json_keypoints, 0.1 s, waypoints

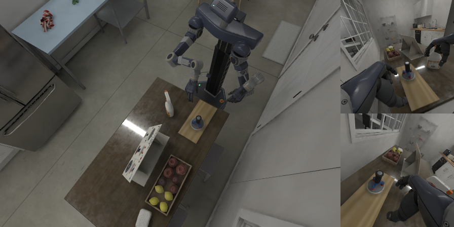R 502 143 214, 2 24 -97, 98 19 7, 75, tips 15 1 124, 24 92 126, 6 91 125, -10 40 66, -22 39 59. L 368 341 243, 28 -45 -85, -96 -20 -21, 47, tips 15 -4 124, 15 -89 126, 7 -44 74, -10 -40 66, -22 -39 60. Base. Camera 1057 512 1425, -25 -31 -92, -68 73 -6
{"right": {"points": [499.8, 113.9, 330.2, 455.8, 133.7, 210.5, 549.2, 151.5, 217.0], "thumb": [15.0, 1.5, 124.1], "index": [24.2, 92.2, 125.7], "middle": [5.8, 91.4, 125.3], "ring": [-9.7, 40.4, 65.9], "little": [-21.5, 39.5, 59.1]}, "left": {"points": [335.1, 395.1, 344.8, 336.1, 334.2, 236.0, 400.6, 347.4, 250.1], "thumb": [15.5, -4.2, 124.4], "index": [15.2, -89.4, 125.6], "middle": [6.6, -43.7, 73.7], "ring": [-9.8, -40.2, 65.8], "little": [-21.5, -39.2, 59.6]}, "base": [0.0, 0.0, 0.000]}

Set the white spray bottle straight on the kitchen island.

{"right": {"points": [486.5, 76.1, 324.9, 436.6, 111.0, 211.0, 531.5, 119.4, 211.9], "thumb": [14.9, 1.4, 124.9], "index": [24.1, 92.1, 125.5], "middle": [5.6, 91.9, 125.3], "ring": [-9.8, 40.3, 65.5], "little": [-21.1, 39.5, 59.2]}, "left": {"points": [335.3, 395.0, 344.8, 336.1, 334.2, 235.9, 401.0, 347.5, 250.0], "thumb": [15.5, -3.5, 124.3], "index": [15.2, -89.6, 125.6], "middle": [6.6, -43.9, 72.3], "ring": [-9.8, -40.2, 65.9], "little": [-21.4, -38.9, 59.1]}, "base": [-0.2, 0.7, 0.000]}
